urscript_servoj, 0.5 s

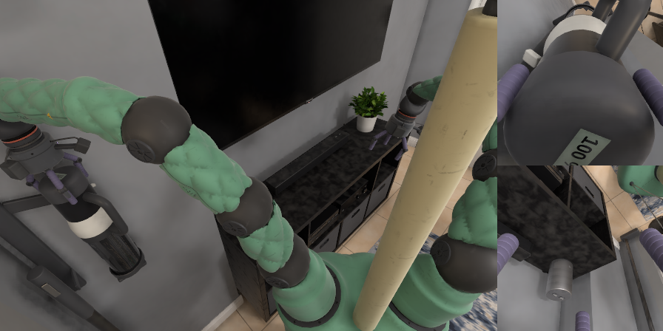R joints 7 32 9 83 -5 58 -132, 581 -216 445, -3 28 -96, -79 -59 -15, 102. L joints 76 0 4 67 -3 90 58, 131 692 713, 3 -1 -100, -71 -71 -1, 91. Torso joints 392. Camera -267 176 1116, 75 13 -64, 8 -99 -11
servoj([0.1190, 0.5519, 0.1543, 1.4438, -0.0839, 1.0139, -2.3019]) # right
rq_move(1) # right
servoj([1.3212, 0.0056, 0.0656, 1.1638, -0.0532, 1.5706, 1.0193]) # left
rq_move(28) # left
set_torso([0.392])

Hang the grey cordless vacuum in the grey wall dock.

servoj([1.3187, -0.0013, 0.0728, 1.1777, -0.0575, 1.5530, 1.0224]) # left
rq_move(0) # left
